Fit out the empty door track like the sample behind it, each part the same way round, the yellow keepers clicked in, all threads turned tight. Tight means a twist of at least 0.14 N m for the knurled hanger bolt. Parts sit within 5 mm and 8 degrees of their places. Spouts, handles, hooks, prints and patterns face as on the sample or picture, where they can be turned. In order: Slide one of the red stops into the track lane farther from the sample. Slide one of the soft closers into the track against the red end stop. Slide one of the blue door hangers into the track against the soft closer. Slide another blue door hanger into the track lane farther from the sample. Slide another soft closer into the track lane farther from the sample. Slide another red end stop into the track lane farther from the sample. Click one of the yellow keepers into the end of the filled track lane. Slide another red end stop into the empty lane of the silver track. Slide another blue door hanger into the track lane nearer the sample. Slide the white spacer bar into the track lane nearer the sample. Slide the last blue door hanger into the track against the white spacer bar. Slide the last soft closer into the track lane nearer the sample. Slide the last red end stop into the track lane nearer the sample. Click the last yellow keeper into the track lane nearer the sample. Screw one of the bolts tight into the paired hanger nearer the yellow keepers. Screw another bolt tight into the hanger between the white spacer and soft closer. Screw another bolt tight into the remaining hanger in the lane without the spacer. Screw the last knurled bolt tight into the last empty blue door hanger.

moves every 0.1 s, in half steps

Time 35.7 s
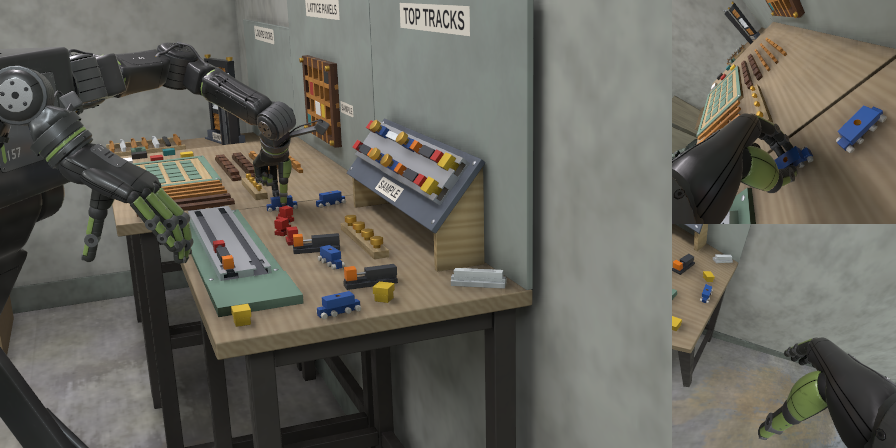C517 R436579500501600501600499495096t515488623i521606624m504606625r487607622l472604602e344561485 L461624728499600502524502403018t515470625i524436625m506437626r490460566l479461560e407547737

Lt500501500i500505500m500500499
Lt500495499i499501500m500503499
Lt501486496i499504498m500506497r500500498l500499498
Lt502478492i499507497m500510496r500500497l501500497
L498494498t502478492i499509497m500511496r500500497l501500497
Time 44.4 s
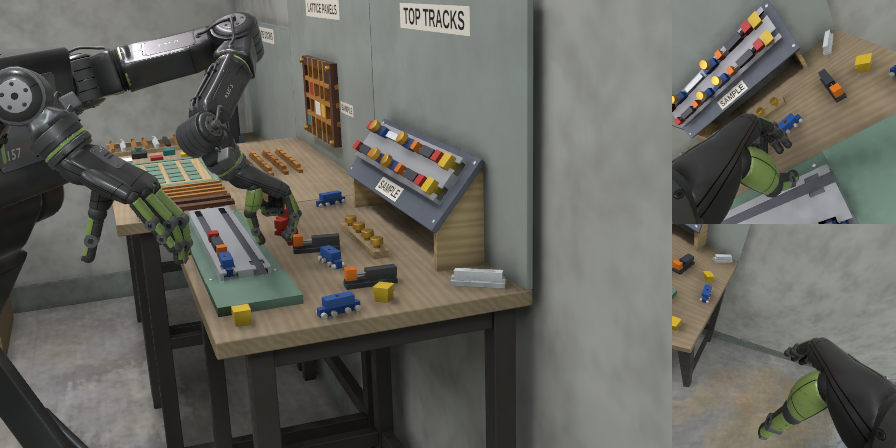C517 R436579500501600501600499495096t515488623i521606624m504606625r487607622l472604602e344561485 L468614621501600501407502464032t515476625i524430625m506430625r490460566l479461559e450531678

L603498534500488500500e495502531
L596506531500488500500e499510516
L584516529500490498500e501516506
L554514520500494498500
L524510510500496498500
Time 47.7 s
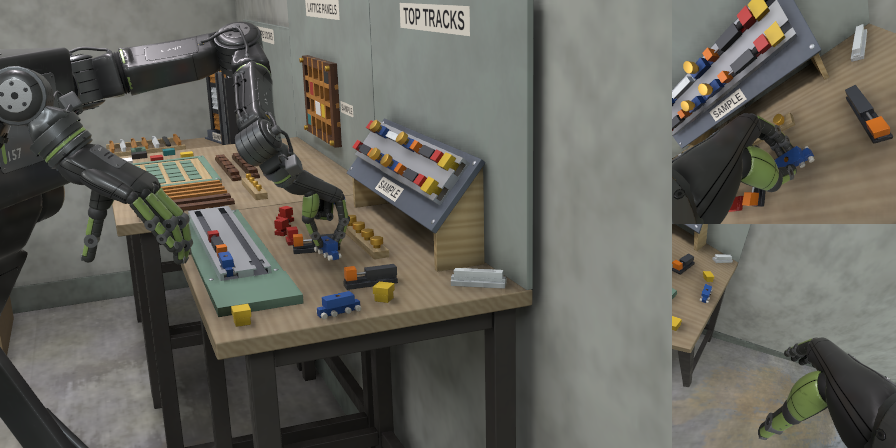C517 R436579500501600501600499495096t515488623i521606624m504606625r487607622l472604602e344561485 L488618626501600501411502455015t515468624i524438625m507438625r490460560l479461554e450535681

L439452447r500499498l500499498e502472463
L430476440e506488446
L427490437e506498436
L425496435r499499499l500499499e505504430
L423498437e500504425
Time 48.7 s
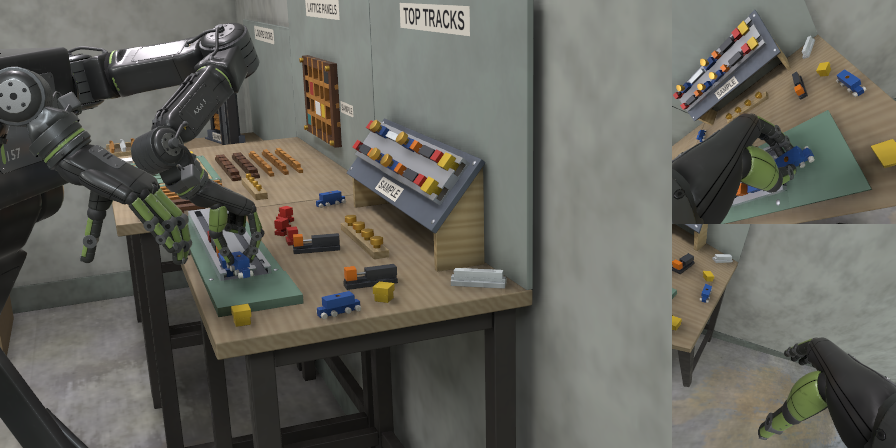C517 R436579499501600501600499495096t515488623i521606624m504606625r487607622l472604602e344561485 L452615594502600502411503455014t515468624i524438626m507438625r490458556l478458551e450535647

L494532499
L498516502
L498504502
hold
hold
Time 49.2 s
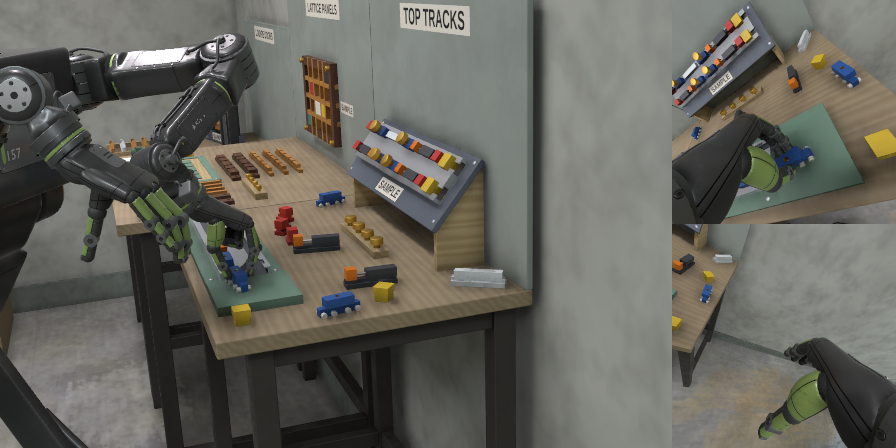C517 R436579500501600501600499495096t515488623i521606624m504606625r487607622l472604602e344561485 L451620594502600502411503455014t515468624i524438626m507438625r490458556l478458551e450539646

hold
L495498509498498500500
L494498515498496500500
L498498512500496500500
L503498508
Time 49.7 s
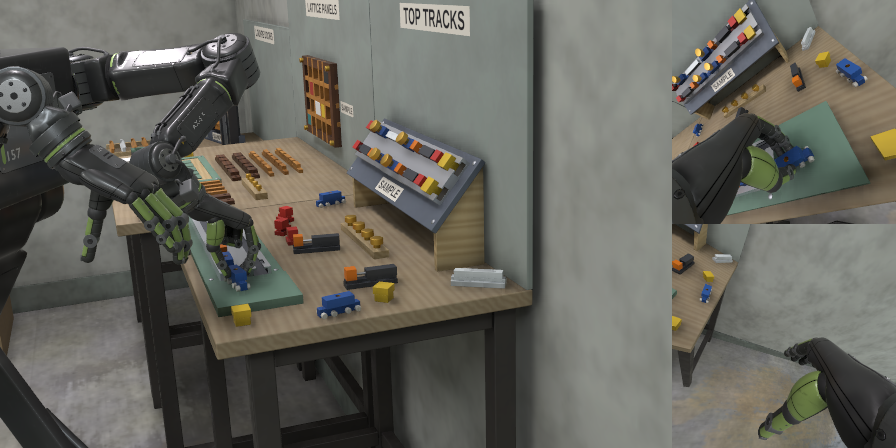C517 R436579500501600501600499495096t515488623i521606624m504606625r487607622l472604602e344561485 L451620595502600501412502453014t515468624i524438626m507438625r490458556l478458551e450539647

L505498505
L505498505500502500500
L499498506500508500500
L493498507500514500500
L489498508500520500500
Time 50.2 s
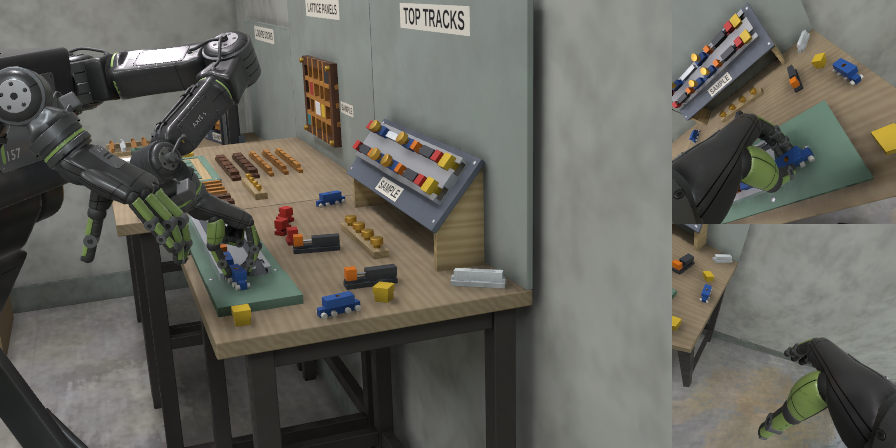C517 R436579499501600501600499495096t515488623i521606624m504606625r487607622l472604602e344561485 L451620596502600501408502460014t515468624i524438626m507438625r490458556l478458551e451538649

L487498510500522500500
L487498518500516500500
L486498529e503490520
L488498536500502500500e504490524
L487498543e502494524
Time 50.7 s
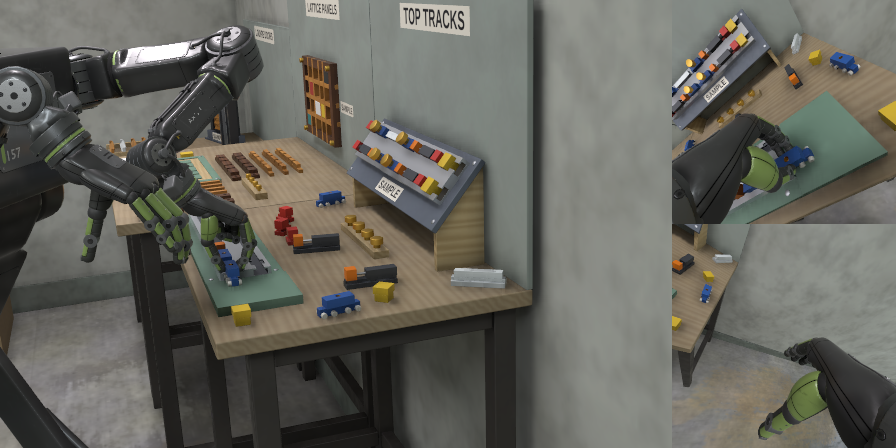C517 R436579500501600501600499495096t515488623i521606624m504606625r487607622l472604602e344561485 L448620603502600501405502469014t515468624i524438626m507438625r490458556l478458551e451536654

L484500551
L481498558
L485498547
L491500530
L494498515t503480493i498511496r500499499
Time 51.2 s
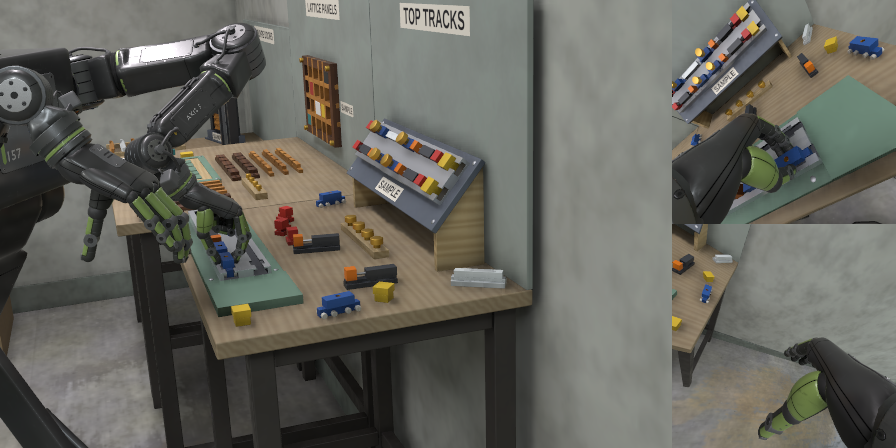C517 R436579500501600501600499495096t515488623i521606624m504606625r487607622l472604602e344561485 L444620613502600501405502469014t515468624i524438626m507438625r490458556l478458551e452536662

L497500509t502485495i498508497m499508497
L499500504t501495499i499503499m500503499r499500500
Lt500501500i500499500m500499500r500501501
Lt500503500i501497500m500497500
Lt500504500i500495500m500495500
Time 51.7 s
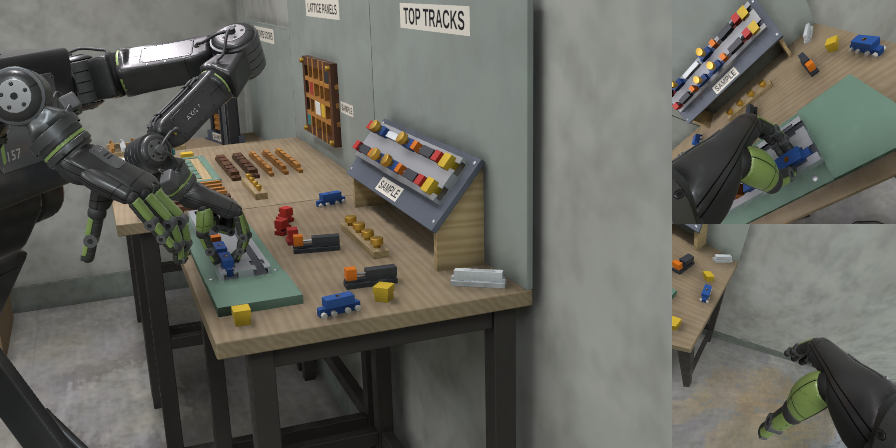C517 R436579500501600501600499495096t515488623i521606624m504606625r487607622l472604602e344561485 L444620614502600501405502469019t515470624i524437625m507436625r490458556l478458551e452536663

Lt500506500i500493500m500493500r500501504l500502504
Li500495500m500496500l500501503
Li500498500r500501507l501502505
Lt500501500
Lr500500504l500500502
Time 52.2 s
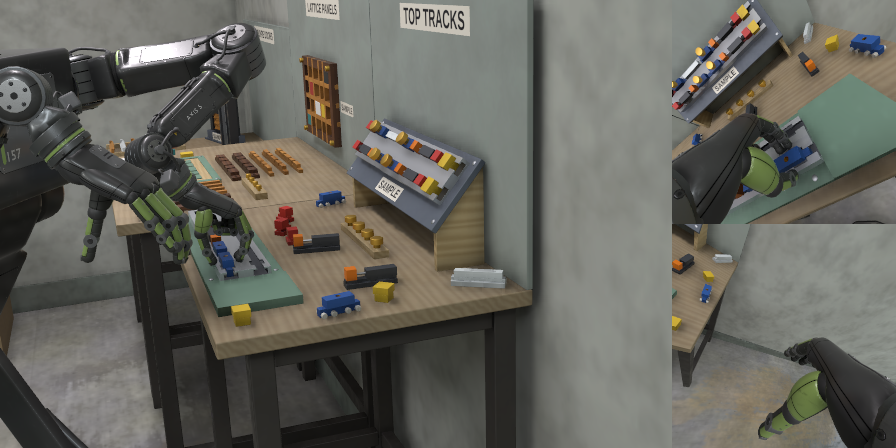C517 R436579500501600501600499495096t515488623i521606624m504606625r487607622l472604602e344561485 L444620614502600502405502469030t515476624i524431625m507431625r490460564l479461556e452536663

Lr500500502l500500502
Lr500500502
Ll500500502
L498496502l500500502
L499486504500496500500
L503474506500490500500
L509476509498480500500e499486506
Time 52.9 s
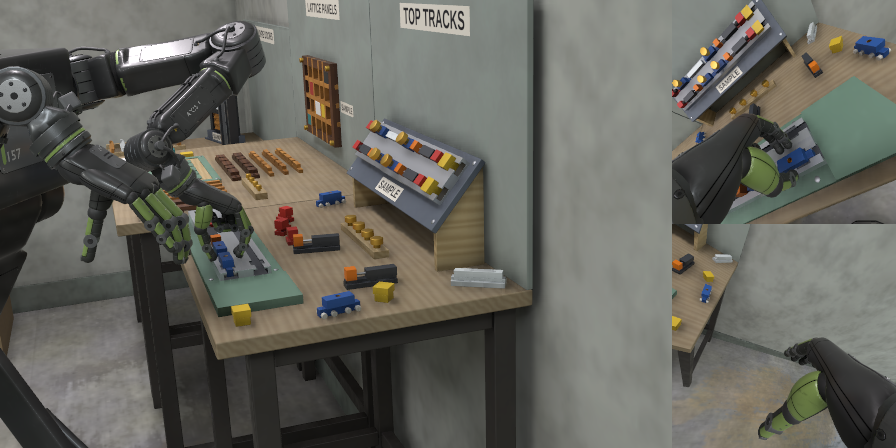C517 R436579500501600501600499495096t515488623i521606624m504606625r487607622l472604602e344561485 L444617614501600502406502466030t515476624i524431625m507431625r490460566l478461559e452534663

L517484516498470500500e499492506
L527492528500464500500
L536496537500462500500
L543498542500462500500
L547500543500462500500
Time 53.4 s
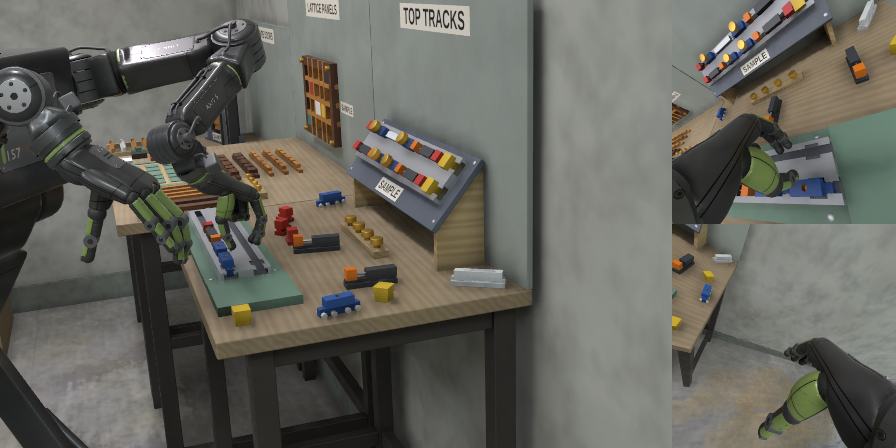C517 R436579500501600501600499495096t515488623i521606624m504606625r487607622l472604602e344561485 L453615622501600502422502437030t515476624i524431625m507431625r490460566l478461559e452534670

L547500543500462500500
L547498543500464498500e496498527
L548498545500464498500
L545498543500464500500
L545498543500462500500
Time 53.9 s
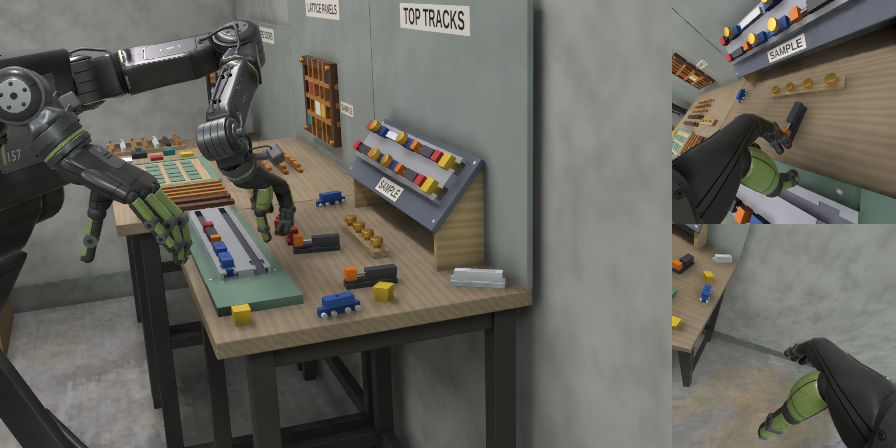C517 R436579500501600501600499495096t515488623i521606624m504606625r487607622l472604602e344562485 L466616633500600502449502414030t515476624i524431625m507431625r490460566l478461559e451535678

L548498545500462500500
L547498543500464500500
L545498543500464500500
L543498542500462500500
L539498538502464500500e502504498
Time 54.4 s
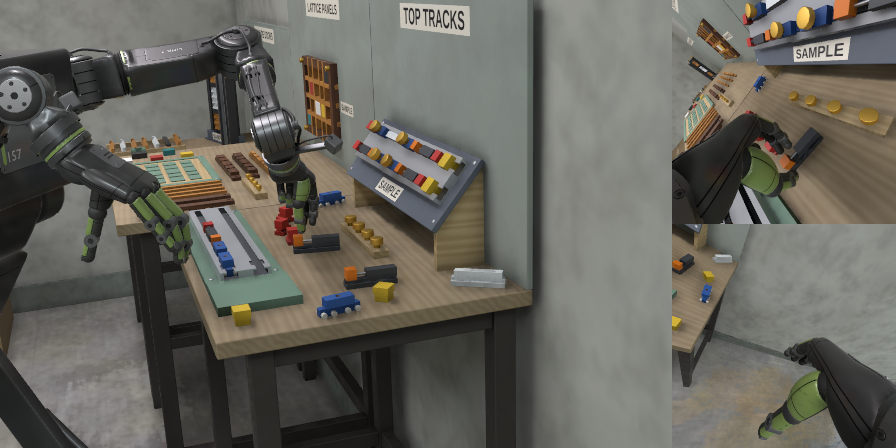C517 R436579500501600501600499495096t515488623i521606624m504606625r487607622l472604602e344562485 L478616644499600502480502402030t515476624i524431625m507431625r490460566l478461559e450538683

L529502530502464498500e503506491
L519506519500466498500e504510487
L510508511500476500500e503514491
L503504506500488500500e503508491
hold
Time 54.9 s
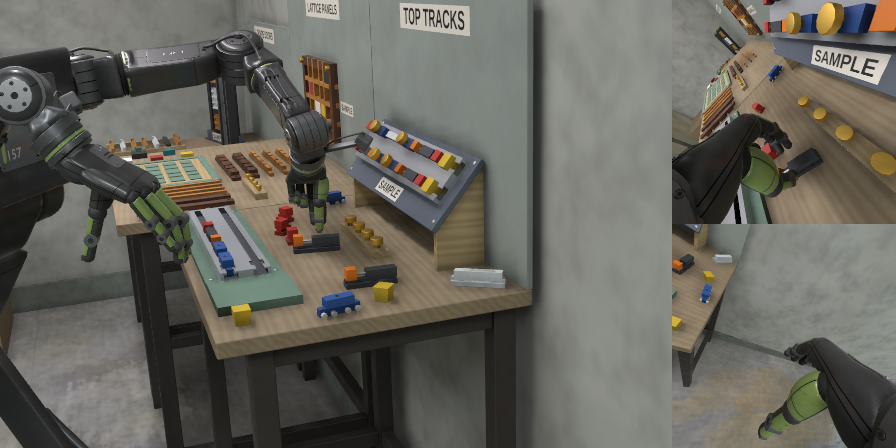C517 R436579500501600501600499495096t515488623i521606624m504606625r487607622l472604602e344561485 L484618649498600503509503400030t515476624i524431625m507431625r490460566l478461559e451540681

hold
L498498500500500498500
hold
L500498502
L500502502
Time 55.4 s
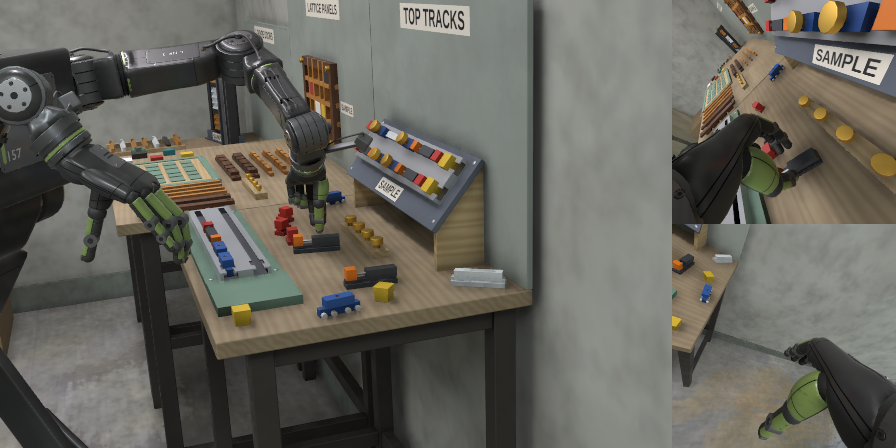C517 R436579500501600501600499495096t515488623i521606624m504606625r487607622l472604602e344561485 L485618649499600503510503401030t515476624i524431625m507431625r490460566l478461559e451540681

L498518502
L498534502
L498530502
L498518502
L498506502
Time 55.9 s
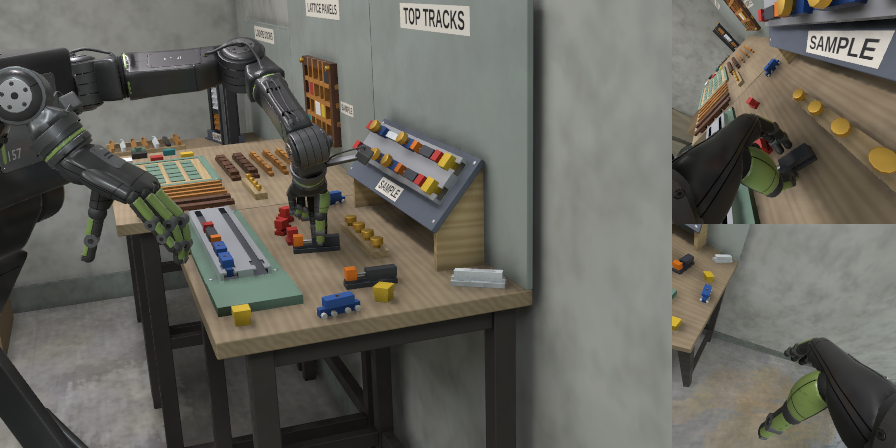C517 R436579500501600501600499495096t515488623i521606624m504606625r487607622l472604602e344561485 L485624649499600503509503400030t515476624i524431625m507431625r490460566l478461559e451543680

hold
hold
Lt500495500i500505500m500505500
hold
Lt500495500i500505500m500505500
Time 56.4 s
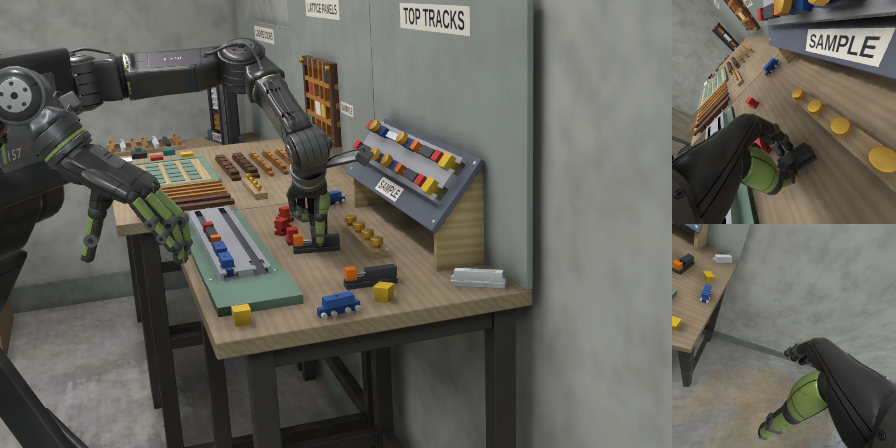C517 R436579500501600501600499495096t515488623i521606624m504606625r487607622l472604602e344561485 L484624649499600503509503400022t515472624i524435625m507435625r490460566l478461559e452544680

Lt500495500i500505500m500505500
Lt500496500i500505500m500505500
Lt500496500i500505500m500506500
Lt500498499i499501499m500501499
Lt501490497i499504499m499504498r500500499l501500499
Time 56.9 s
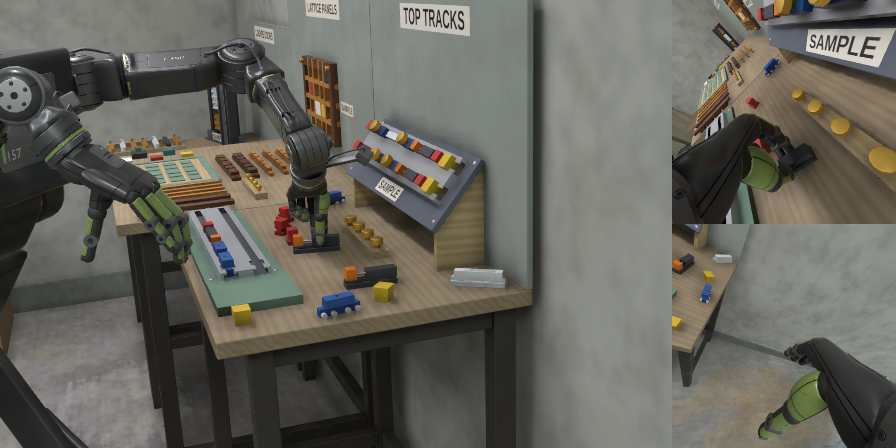C517 R436579500501600501600499495096t515488623i521606624m504606625r487607622l472604602e344561485 L484624649499600503509503400015t515470625i524439625m507439626r490460566l478461559e451544680

Lt502482494i498507497m499507496r500500497l501500497
Lt502478492i498510496m499510495
L498496500r500500497l501500497
L498480500500502500500i499511497m500510496r500500497
L495462497500506500500t502480493r500500497l500500498
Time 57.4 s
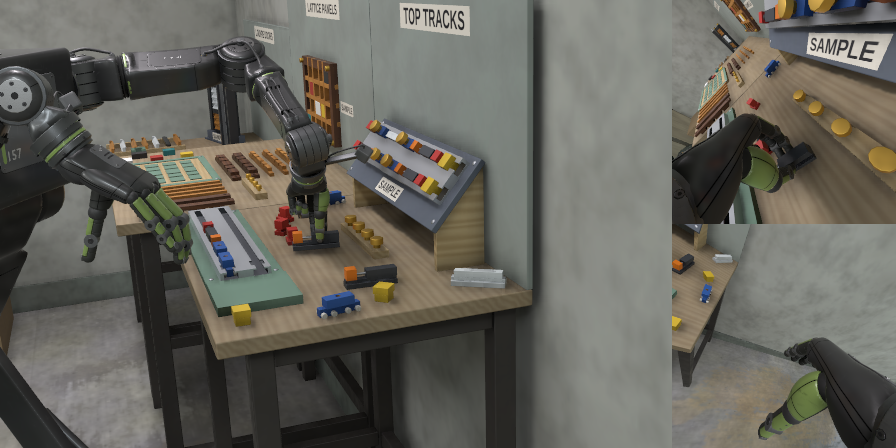C517 R436579500501600501600499495096t515488623i521606624m504606625r487607622l472604602e344561485 L484622649499600503508503400013t515467624i524440625m506440625r490460562l479461555e451543680

L490444485500518500500r500500497l500500498
L481436471500528500500
L472454450500534500500r500499497l500499498e499468484
L463480435500536500500e504480463
L460494429500536500500e505490457
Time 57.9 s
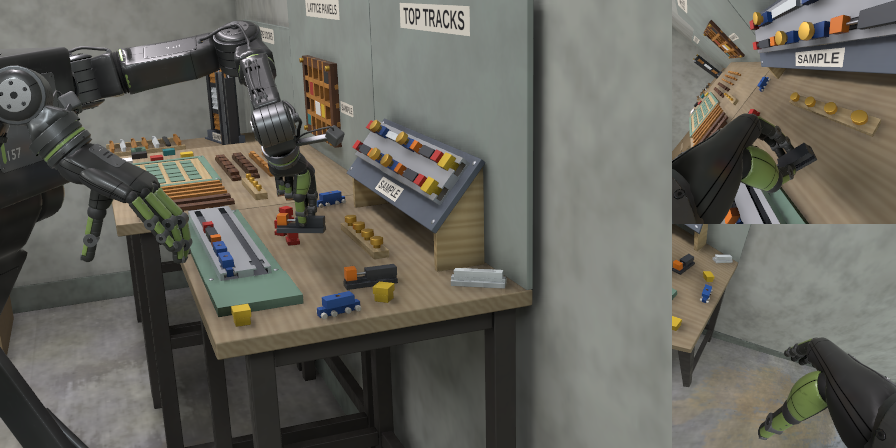C517 R436579500501600501600499495096t515488623i521606624m504606625r487607622l472604602e344561485 L479611639500600503483503402013t515467624i524440626m507439625r490459558l479460553e451535677

L462496429500538500500r499499498l500499499e505494453
L460498427500538502500e504498449
L458498430498536502500e502498449
L458498430498536500500r500498499l500499499e500498449
L460498429498536500500e498496448
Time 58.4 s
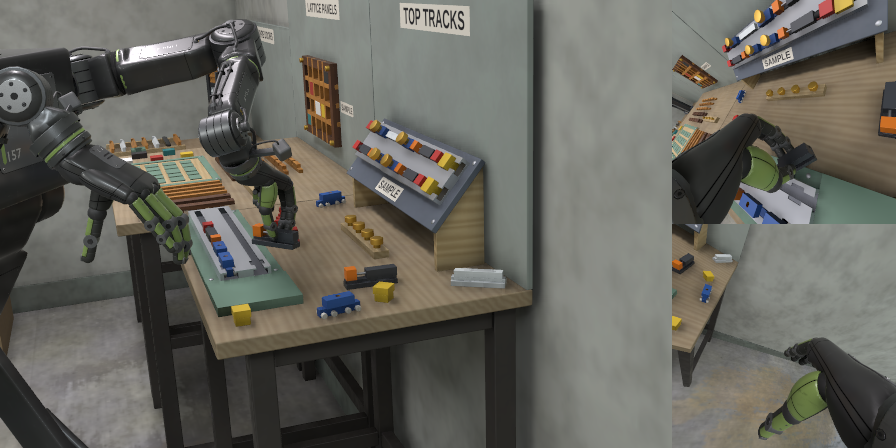C517 R436579500501600501600499495096t515488623i521606624m504606625r487607622l472604602e344561485 L468611618500600503449503414013t515467624i524440626m507439625r490458556l478458551e452534664

L460498429500536500500
L460498429500536500500
L460498429498536500500
L463498431498538500500
L466504441500536500500
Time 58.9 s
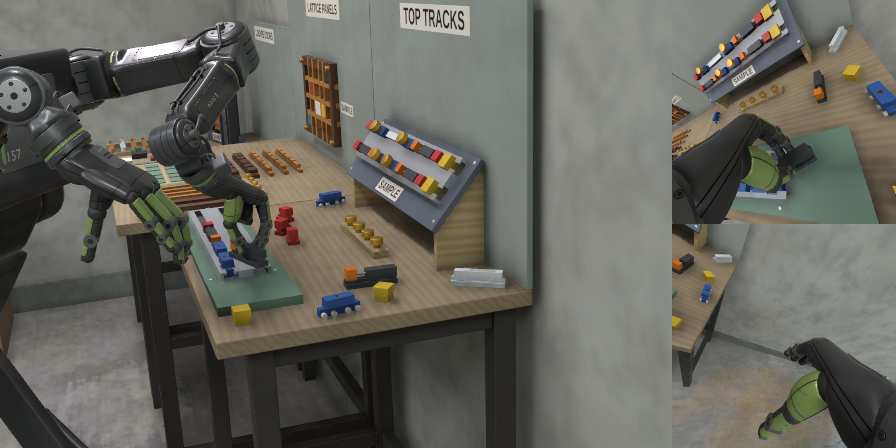C517 R436579499501600501600499495096t515488623i521606624m504606625r487607622l472604602e344562485 L457611596501600502420502440013t515467624i524440626m507439625r490457556l478458551e450534649

L472514452500534500500e492502463
L481532471498528500500e493510471
L490542489498518500500e500522488
L496534499
L500518502
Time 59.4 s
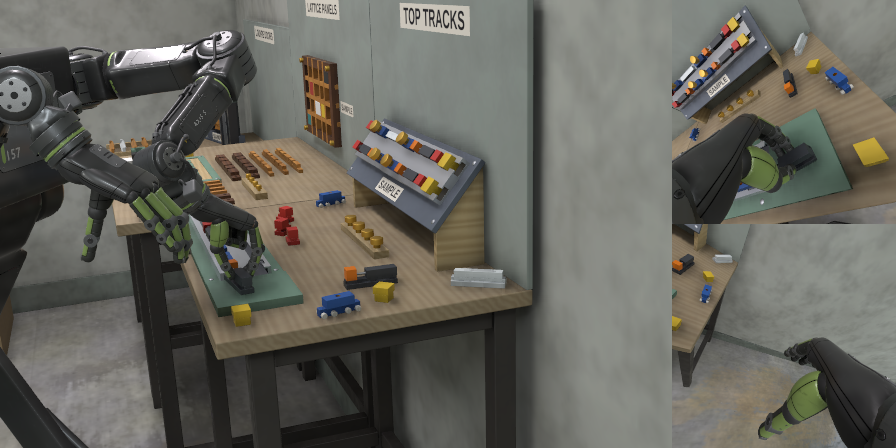C517 R436579500501600501600499495096t515488623i521606624m504606625r487607622l472604602e344561485 L453620590501600502411501455013t515467624i524440626m507439625r490457556l478458551e449537643

L498508502
L498500502500500498500
hold
hold
L497498509500498500500
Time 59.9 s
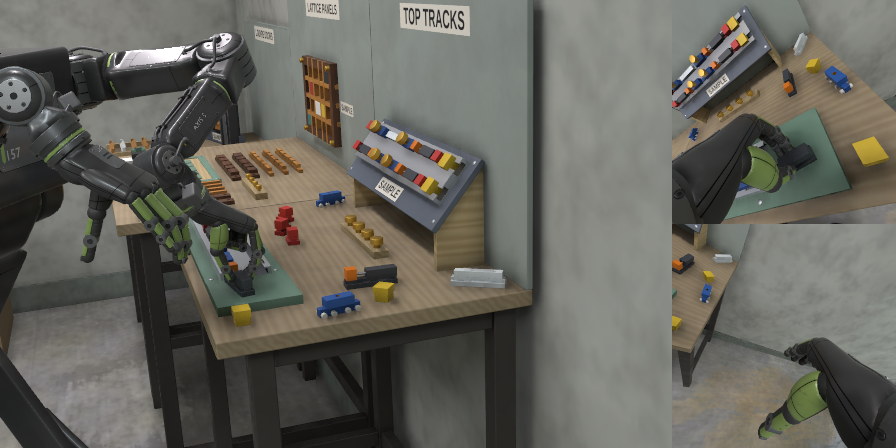C517 R436579500501600501600499495096t515488623i521606624m504606625r487607622l472604602e344561485 L453620590502600502411502455012t515467624i524440626m507440625r490457556l478458551e449538643

L498498514500496500500
L500498512
L504498510
L505498505
L503498506500502500500
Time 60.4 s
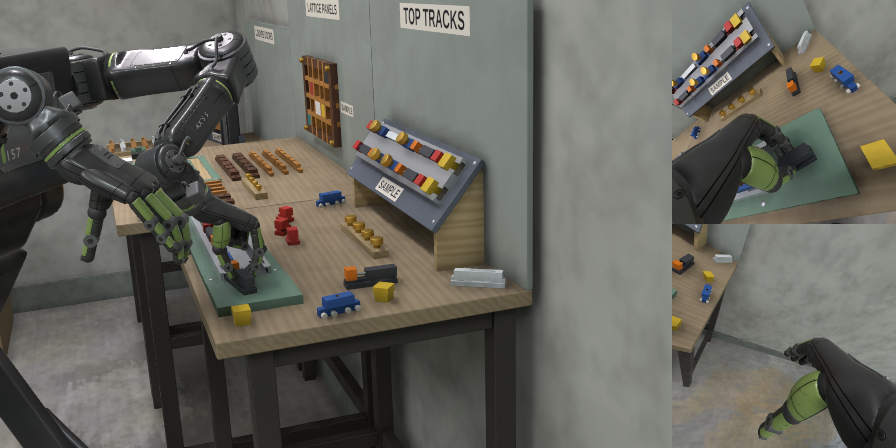C517 R436579500501600501600499495096t515488623i521606624m504606625r487607622l472604602e344561485 L454620592502600502412502453012t515468624i524440626m507440625r490457556l478458551e450538644

L497498505500508500500
L493498505500514500500
L487498506498520500500
L483500509500522500500e505504517
L483500519500516500500e505516521
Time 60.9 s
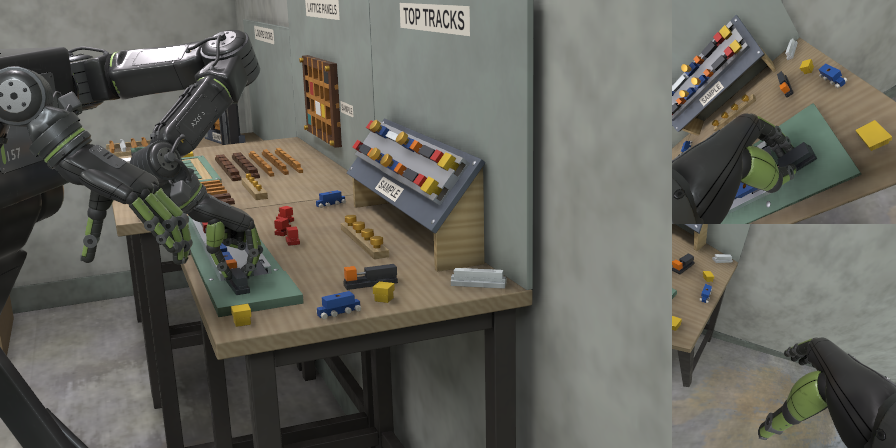C517 R436579500501600501600499495096t515488623i521606624m504606625r487607622l472604602e344561485 L451620593502600501405502468012t515468624i525440626m507440625r490457556l478458551e450538647

L485498531e506512527
L485498543
L482500553
L480500566
L477498573
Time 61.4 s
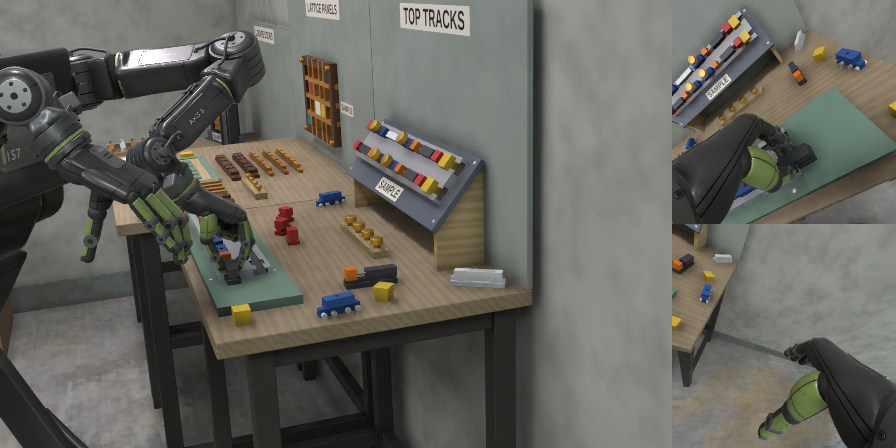C517 R436579500501600501600499495096t515488623i521606624m504606625r487607622l472604602e344561485 L447620605502600501405502469012t515468624i525440626m507440625r490457556l478458551e452539658

L482498562
L487500543
L494500523
Lt502485495i498508497m499508497
L499500504t501495499i499503499m500503499
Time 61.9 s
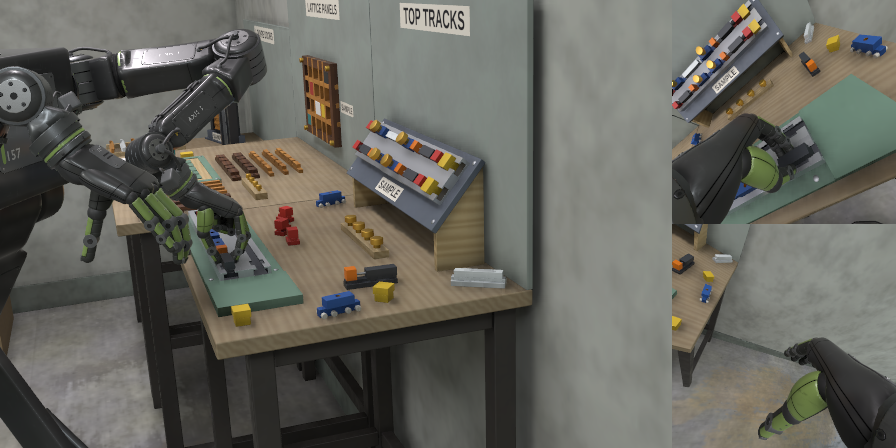C517 R436579500501600501600499495096t515488623i521606624m504606625r487607622l472604602e344561485 L444620615502600501405502469013t515468624i524440626m507440625r490457556l478458551e453539665

Lt500501500i500499500m500499500
Lt500503500i500497500m500497500
Lt500504500i500495500m500495500
Lt500507500i500492500m500492500r500502504l501502503
Lt500504500i500494500m500495500r500501503l500501503
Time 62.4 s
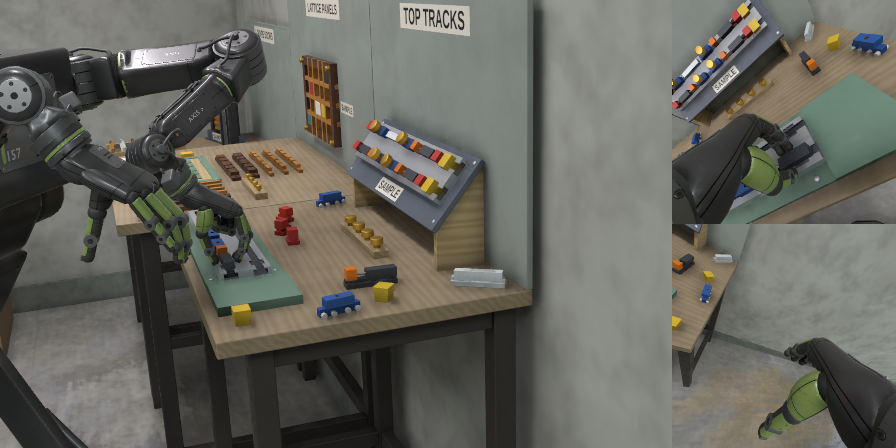C517 R436579500501600501600499495096t515488623i521606624m504606625r487607622l472604602e344561485 L444620615501600501405502469027t515475624i524433626m507433625r490458558l478459552e453539665

Lr500502507l500501504
L498498500500502500500r500501504l500501502
Lr500500504l501503504
Lr500500502l501502503
Lr500500502
Lr500500502l500500502
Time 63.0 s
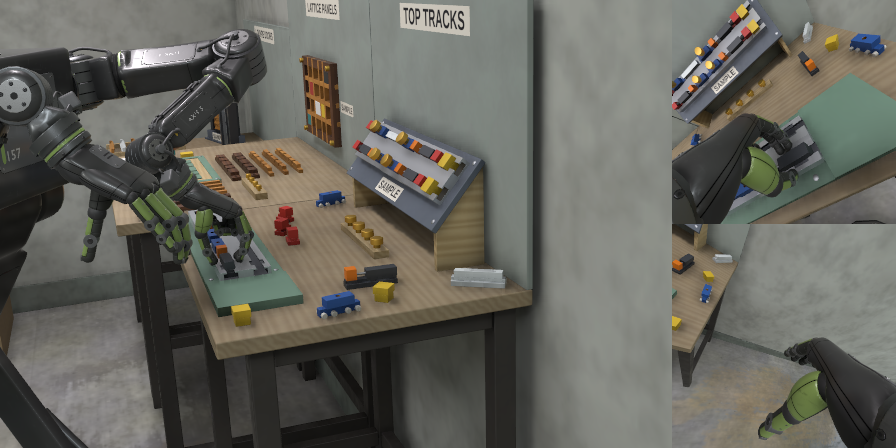C517 R436579500501600501600499495096t515488623i521606624m504606625r487607622l472604602e344561485 L444620615501600501405502470029t515475624i524431625m507432625r490459564l479462558e453539665

L499494504r500500502e500490500
L499482508500498500500r500501501l500499501
L503470516500496500500t500501500i499499500m500498500
L511468543500494500500
L516472574500492500500i500499500
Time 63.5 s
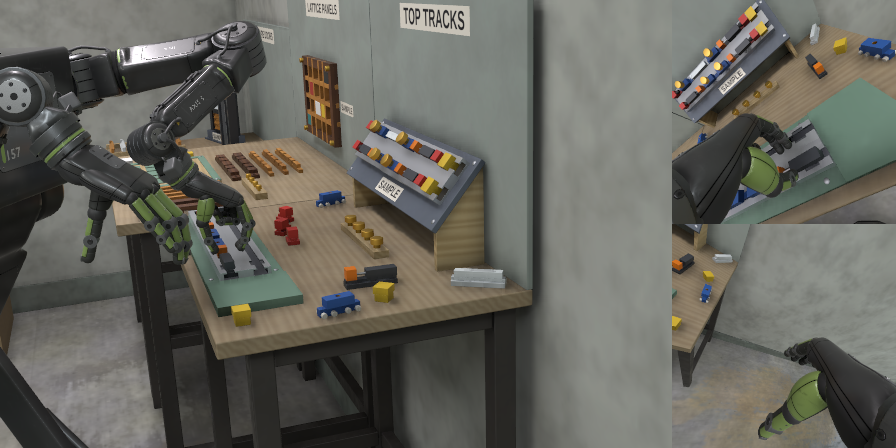C517 R436579499501600501600499495096t515488623i521606624m504606625r487607622l472604602e344561485 L445615619501600501406502467030t515476624i524431626m507430625r490460566l478461559e452535671

L519484594500488500500t500501500e484482600
L522496602500488500500e474488605
L523498604500488498500
L522498602500490500500e450520628
L522500602500490500500e436536628
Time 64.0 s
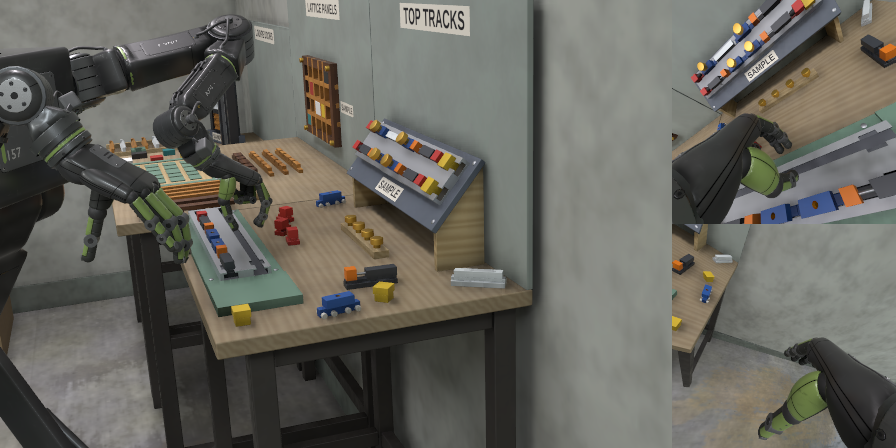C517 R436579500501600501600499495096t515488623i521606624m504606625r487607622l472604602e344561485 L451613646501600501410501457032t515477624i524430626m507430626r490460566l479461559e443534702

L523500604500488500500e421542624
L523498604500488500500e409542612
L523500604502488500500e404536596
L525498603502488498500
L525498603500488498500
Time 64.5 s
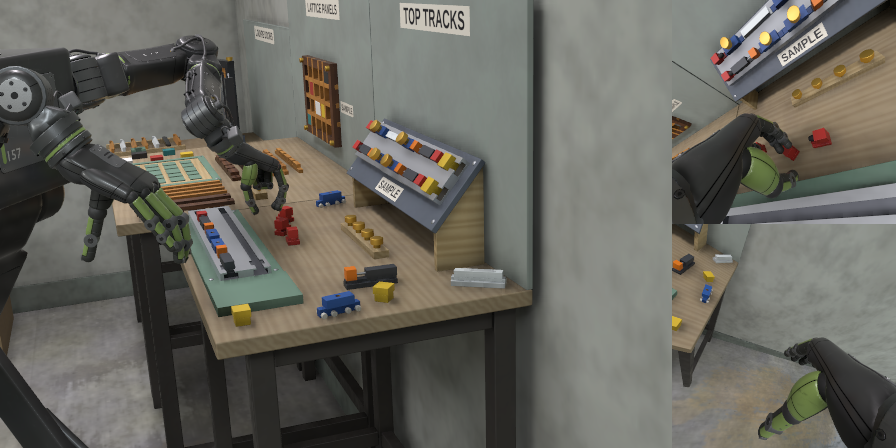C517 R436579500501600501600499495096t515488623i521606624m504606625r487607622l472604602e344561485 L458614674501600501415501448032t515477624i524430626m507430626r490460566l479461559e417544732

L522498602500488500500
L522500602502488500500
L521508594502488498500
L517516580500490498500
L510514551500494500500
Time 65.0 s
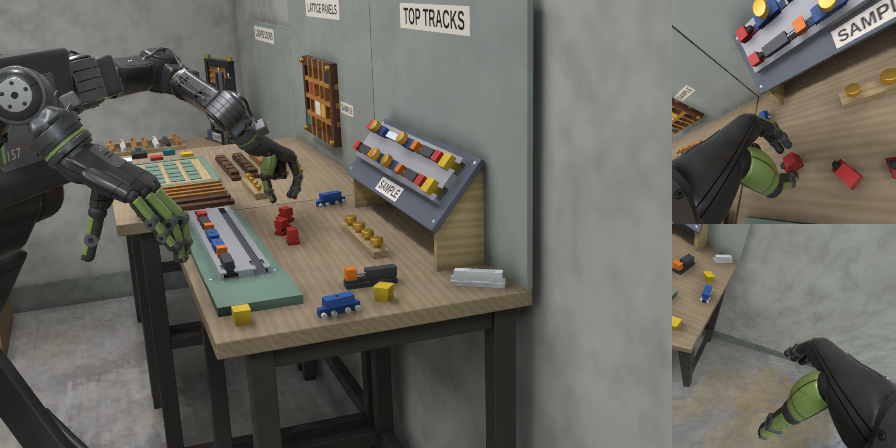C517 R436579500501600501600499495096t515488623i521606624m504606625r487607622l472604602e344562485 L464616700501600501421501439032t515477624i524430626m507430626r490460566l479461559e396550742

L503508522500496500500
hold
L498500498
hold
hold
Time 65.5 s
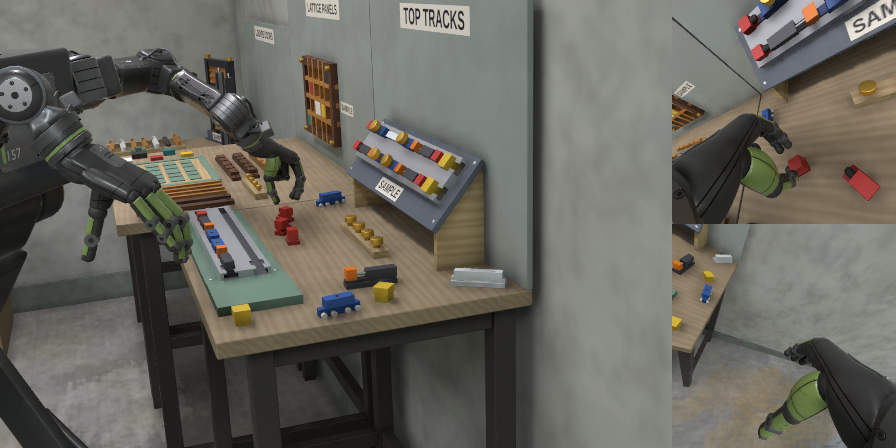C517 R436579500501600501600499495096t515488623i521606624m504606625r487607622l472604602e344561485 L465617703501600501422501438032t515477624i524430626m507430626r490460566l479461559e395550742

L498498500
hold
L498498498
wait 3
L498518500
L498536500
L498530500
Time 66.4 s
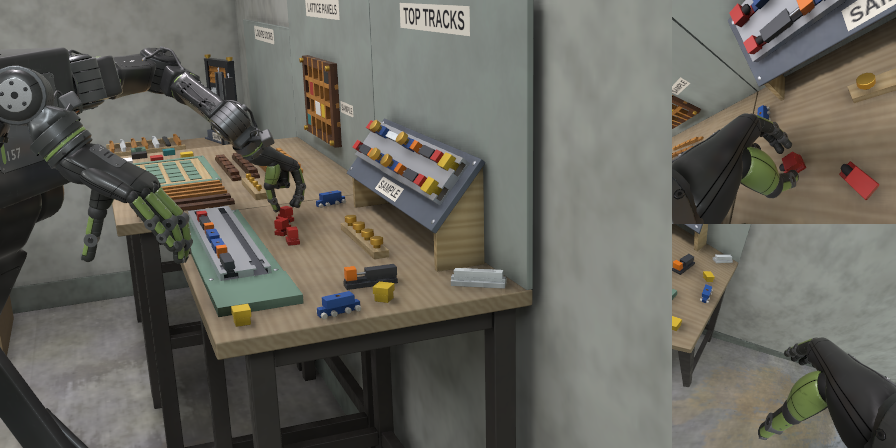C517 R436579500501600501600499495096t515488623i521606624m504606625r487607622l472604602e344561485 L465621702501600501422501438032t515477624i524430626m507430626r490460566l479461559e396550741

L498516500
hold
L498500500
Lt500495500i500506500m500506500
hold
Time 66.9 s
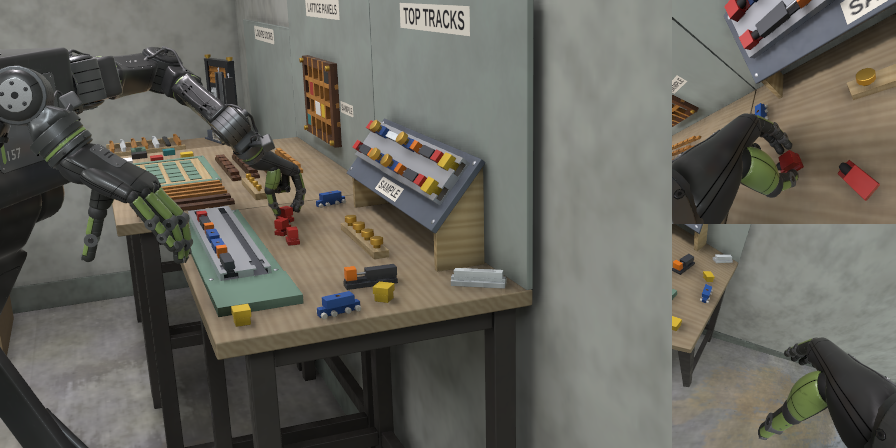C517 R436579500501600501600499495096t515488623i521606624m504606625r487607622l472604602e344561485 L465624703501600501422501438026t515474624i524433626m507433626r490460566l479461559e397549741

Li500506500m500506500
Lt500496500i500506500m500506500
Lt500496500i500506500m500506500
Lt500496500i500506500m500506500
Lt501496499i499503499m499502499
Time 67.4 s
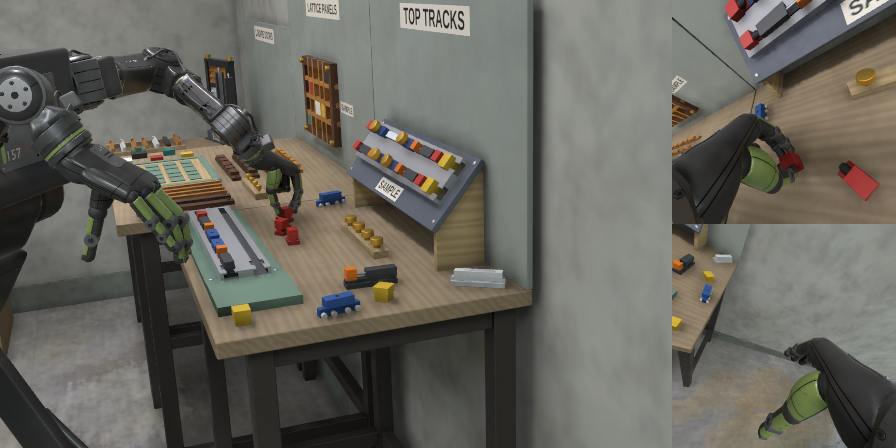C517 R436579500501600501600499495096t515488623i521606624m504606625r487607622l472604602e344561485 L465624703501600501422501438017t515472625i524440626m507440626r490460566l479461559e397549741

Lt502487496i498505498m499505497r500499498l500500498
Lt502479493i498508496m499508495r500500497l501500497
Lt502478492i498510496m499509495r500500497
L498494500i498512496m499511496r500500497l501499498
L498482498t502479493r500500497l501499498
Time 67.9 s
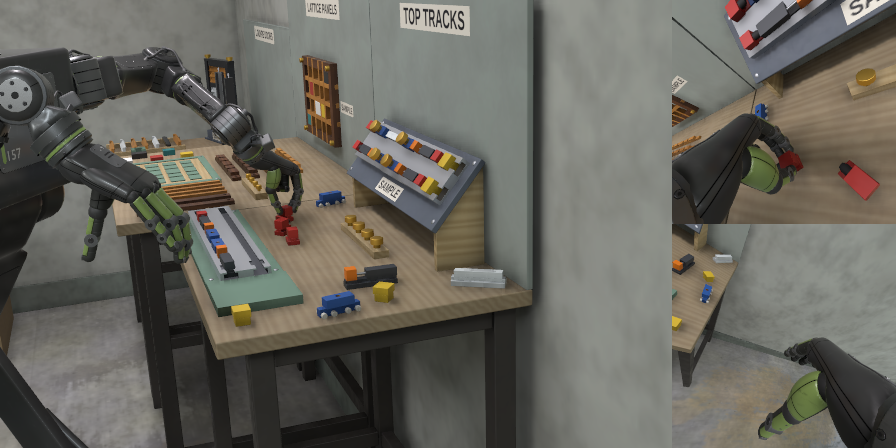C517 R436579500501600501600499495096t515488623i521606624m504606625r487607622l472604602e344561485 L465624703501600501422501438014t515469624i523439625m506440625r490460562l479460556e397549741

L496464490502502500500r500500497l500500498
L493442469m500511495r500500497l500500498
L491428443500504500500
L487440419500506500500r500499497l500499498
L485462405500506500500
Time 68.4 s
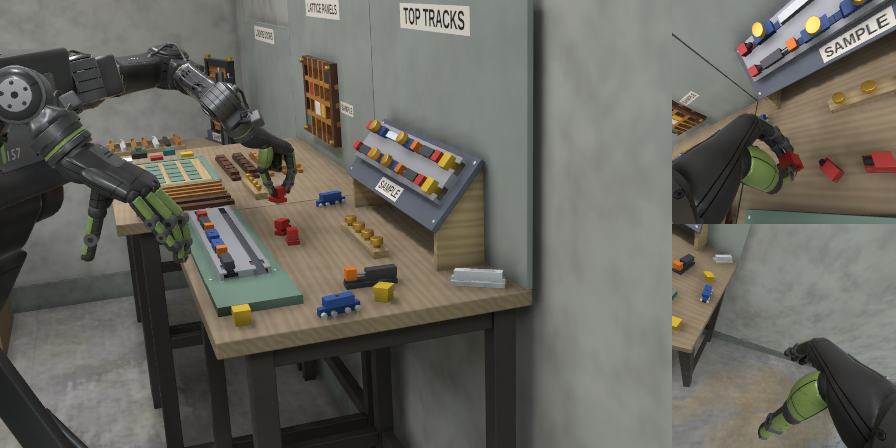C517 R436579500501600501600499495096t515488623i521606624m504606625r487607622l472604602e344561485 L463609688501600501420502441014t515470624i523440626m506440626r490459558l479459553e402548739

L486482399500504500500
L486494399500504500500r499499499l500499499e600472441
L484498399500506500500e600470429
L484498401500506500500
L482500402498504502500t501479493r500498499
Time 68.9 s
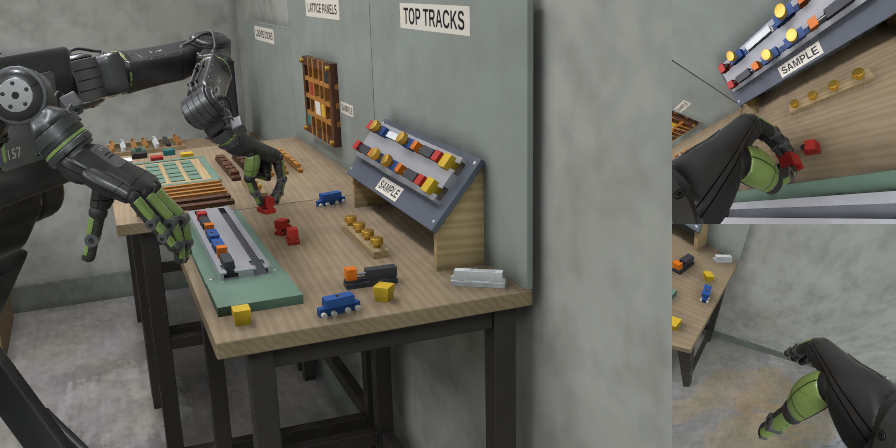C517 R436579500501600501600499495096t515488623i521606624m504606625r487607622l472604602e344561485 L459608661501600502417502444014t515470624i523440626m506440626r490458556l478458551e429541722

L484498401498504500500
L484498399500506500500e572490393
L484498399500506500500e562492393
L484496401498506500500e547494391
L484498403498506500500e537486393
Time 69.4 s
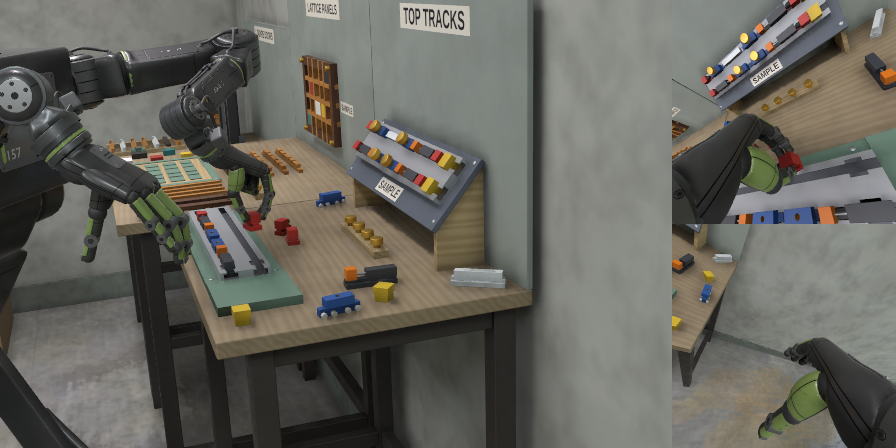C517 R436579500501600501600499495096t515488623i521606624m504606625r487607622l472604602e344561485 L456608635501600502415502448014t514470624i523440626m506440626r490457556l478458551e448539693

L484498403500506500500e528478386
L484498401500506500500e518484386
L484498401498506500500e506478388
L484500403498506500500e499484395
L486514411500506500500e497508405
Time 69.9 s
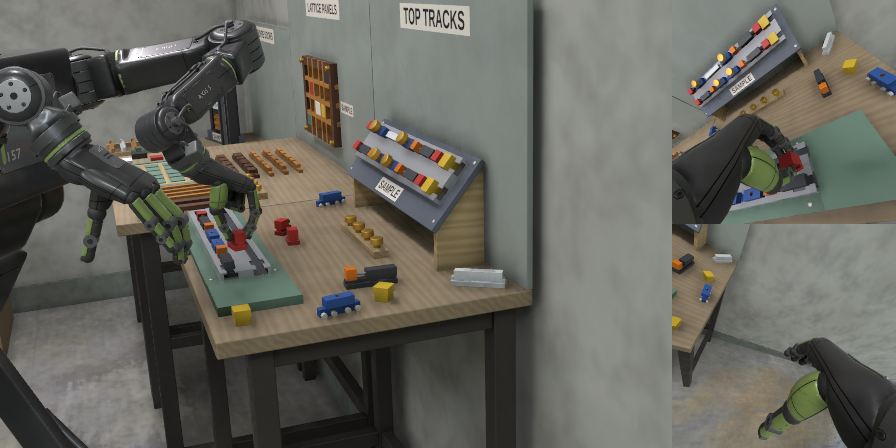C517 R436579499501600501600499495096t515488623i521606624m504606625r487607622l472604602e344561485 L452608608502600502412502453014t514470624i523440626m506440626r490457556l478458551e452534662

L488534425e495528420
L492546453498504500500e495536446
L497550480e498534472
L499536496
L498518502
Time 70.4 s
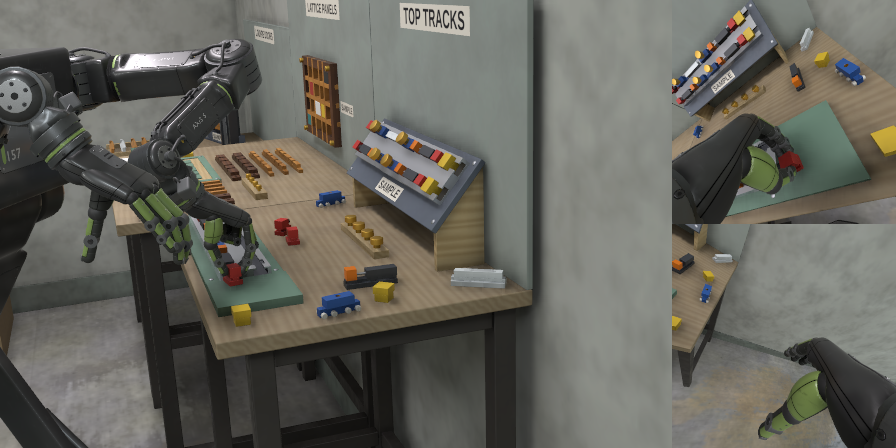C517 R436579500501600501600499495096t515488623i521606624m504606625r487607622l472604602e344561485 L450620595501600502411502455014t514470624i523440626m506440626r490457556l478458551e451542649

L498504502
hold
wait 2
L499500504
hold
L497498507
